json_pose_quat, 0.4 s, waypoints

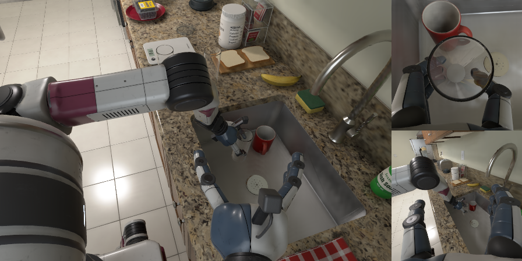R 442 -17 531, 43 89 -16, 90 -44 0, 126, tips 0 -75 145, 23 74 147, 0 74 147, -23 74 147. L 652 291 84, 61 -11 -79, -18 -98 0, 55, tips 0 38 144, 23 -30 147, 0 -35 146, -23 -30 146. Camera 300 -181 865, 21 59 -78, 95 -31 2
{"right": {"position": [0.442, -0.017, 0.531], "rotation": [0.346, -0.646, -0.404, -0.548], "gripper": 0.126, "thumb": [0.000, -0.075, 0.145], "index": [0.023, 0.074, 0.147], "middle": [0.000, 0.074, 0.147], "ring": [-0.023, 0.074, 0.147]}, "left": {"position": [0.652, 0.291, 0.084], "rotation": [0.028, 0.942, -0.085, 0.325], "gripper": 0.055, "thumb": [0.000, 0.038, 0.144], "index": [0.023, -0.030, 0.147], "middle": [0.000, -0.035, 0.146], "ring": [-0.023, -0.030, 0.146]}}

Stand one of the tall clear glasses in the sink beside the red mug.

{"left": {"position": [0.652, 0.291, 0.082], "rotation": [0.029, 0.942, -0.085, 0.324], "gripper": 0.062, "thumb": [0.000, 0.042, 0.145], "index": [0.023, -0.034, 0.147], "middle": [0.000, -0.039, 0.146], "ring": [-0.023, -0.034, 0.146]}}
